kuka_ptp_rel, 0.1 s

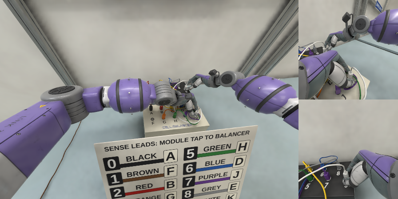R joints 81 53 -66 77 -91 34 -146, 637 -230 116, 9 64 -77, 99 -14 0, 11, tips 15 29 124, 15 66 126, 6 43 73, -10 40 65. L joints 93 13 -90 95 55 -38 76, 440 -215 124, -31 -56 -77, -88 48 0, 13, tips 15 -26 125, 15 -65 125, 6 -43 74, -10 -40 66. Torso joints 468. Base. Head 0 46. Camera 149 0 508, 70 0 -72, 0 -100 0

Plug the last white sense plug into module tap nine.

R: PTP_REL {A1 0.48, A2 0.78, A3 0.24, A4 0.84, A5 0.08, A6 0.73, A7 0.40}
R: GRIP(12.6)
L: PTP_REL {A1 0.60, A2 0.44, A3 0.37, A4 0.64, A5 0.72, A6 -0.48, A7 -0.14}
L: GRIP(14.9)
